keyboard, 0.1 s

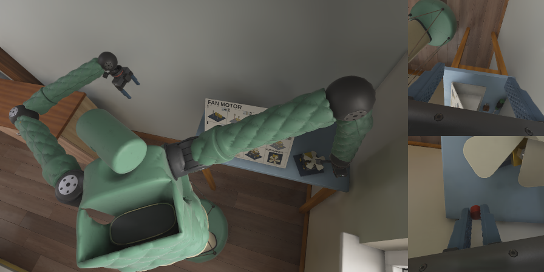R 510 1206 395, 21 98 1, -5 0 100, 15. L -542 914 826, 19 98 -7, 36 0 93, 90. Base. Camera 1296, -13 87 48, 99 15 0

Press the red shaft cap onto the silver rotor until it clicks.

R> a15 r17 w9 x7
